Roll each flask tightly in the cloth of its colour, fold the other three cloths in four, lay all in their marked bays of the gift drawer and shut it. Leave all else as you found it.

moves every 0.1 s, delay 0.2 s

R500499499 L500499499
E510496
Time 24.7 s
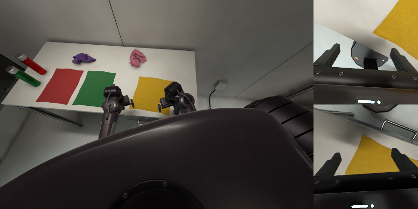C566 R519663315500600500405500469110e555617234 L446671317500600500595500531110e444621227 E482566

E534487
E567475
E597464
E616457
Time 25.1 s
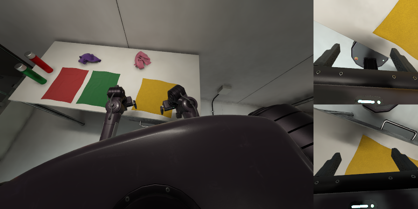C563 R529664311500600500402500481110e554618226 L457672323500600500598500519110e443622233 E489564

R500500499 E618456
E602462
E572473
hold
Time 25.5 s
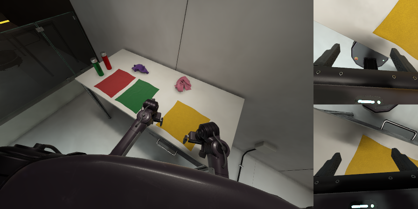C553 R562667285500600500405500530110e544621198 L504675329500600500595500470110e450625257 E517553

hold
hold
hold
hold
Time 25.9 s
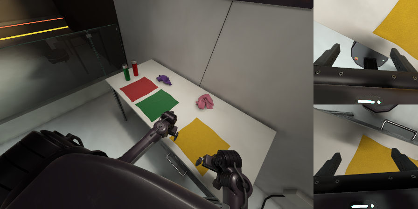C550 R569668275500600500410500543110e539622192 L517676327500600500590500457110e453626263 E525550

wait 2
B500501500
B502505498
B503511496
B505517494
B507522493
